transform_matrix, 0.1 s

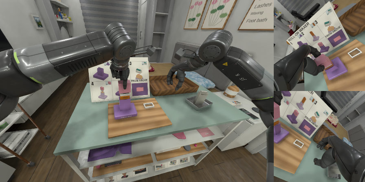R 500 -339 205, 1 0 -100, 100 -5 1, 40, tips 14 19 124, 24 74 125, 6 74 125, -9 40 66, -22 39 59. L 561 -97 205, 1 -3 -100, -100 5 -1, 26, tips 15 -26 124, 23 -67 125, 7 -67 125, -10 -43 56, -22 -42 51. Camera 171 -30 428, 79 -27 -55, -29 -95 5
right matrix: 0.049 0.999 0.005 0.500 0.999 -0.049 0.000 -0.339 0.000 0.005 -1.000 0.205; gripper: 0.040; thumb: 0.014 0.019 0.124; index: 0.024 0.074 0.125; middle: 0.006 0.074 0.125; ring: -0.009 0.040 0.066; little: -0.022 0.039 0.059
left matrix: -0.055 -0.998 0.005 0.561 -0.998 0.055 -0.028 -0.097 0.028 -0.007 -1.000 0.205; gripper: 0.026; thumb: 0.015 -0.026 0.124; index: 0.023 -0.067 0.125; middle: 0.007 -0.067 0.125; ring: -0.010 -0.043 0.056; little: -0.022 -0.042 0.051

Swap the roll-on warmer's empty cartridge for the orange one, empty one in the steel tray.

right matrix: 0.049 0.999 0.005 0.499 0.999 -0.049 0.000 -0.339 0.000 0.005 -1.000 0.205; thumb: 0.015 0.019 0.124; little: -0.021 0.039 0.059
left matrix: -0.055 -0.998 0.005 0.561 -0.998 0.055 -0.027 -0.097 0.027 -0.007 -1.000 0.196; gripper: 0.011; thumb: 0.018 -0.055 0.114; index: 0.021 -0.052 0.121; middle: 0.006 -0.054 0.120; ring: -0.011 -0.043 0.056; little: -0.021 -0.041 0.052
